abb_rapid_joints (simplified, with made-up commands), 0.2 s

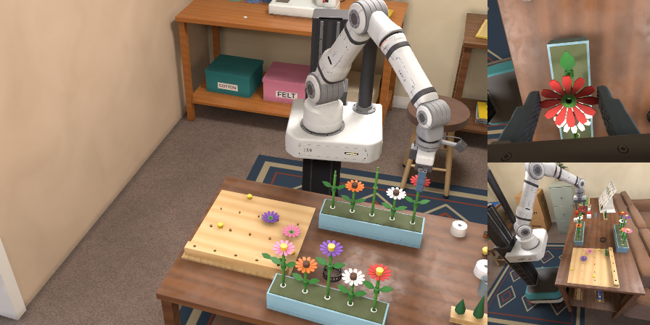R joints -34 28 93 0 60 -47, 518 312 229, -1 0 -100, 99 -16 -1, 58. Torso joints 521. Base. Camera 1943 80 1279, -80 -16 -58, -18 98 -3
MoveAbsJ [-34.2,27.5,93.1,0.1,59.8,-46.6], v10, fine, tool0;
g_MoveTo 58.0;
Set_torso [520.7];
Set_base [0.0,0.0,0.0];

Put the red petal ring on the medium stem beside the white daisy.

MoveAbsJ [-34.2,28.3,93.9,0.2,58.3,-46.6], v60, fine, tool0;
g_MoveTo 56.3;
